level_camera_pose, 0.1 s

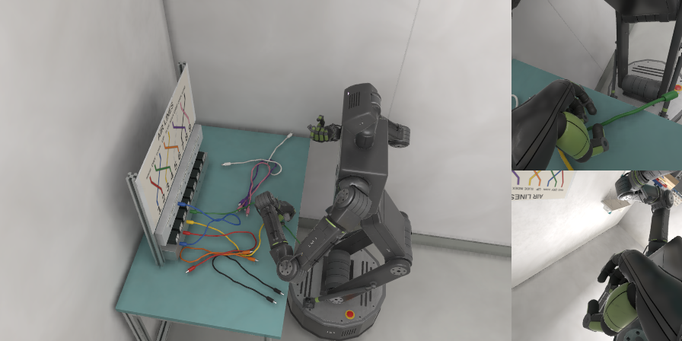R 231 1428 1451, -17 -98 -8, -47 15 -87, 17, tips 17 24 107, 17 69 108, 6 44 74, -10 40 66, -21 39 59. L 97 1714 1135, -1 99 -15, -73 -11 -67, 6, tips 17 -32 105, 18 -63 105, 6 -43 73, -10 -40 64, -21 -39 58. Base. Camera 1746, -1 77 64, 100 2 0
R558857613483402492453515413017t500500500i500500500m500500500r500500500l500500500 L524929534499599485427489433006t500500500i500500500m500500500r500500500l500500500 B500500500

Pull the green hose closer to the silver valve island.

R558857613483402492453515413018i500501500 L524930534506599492425499433013t500505502i499496503m500500502r500500501l501500501
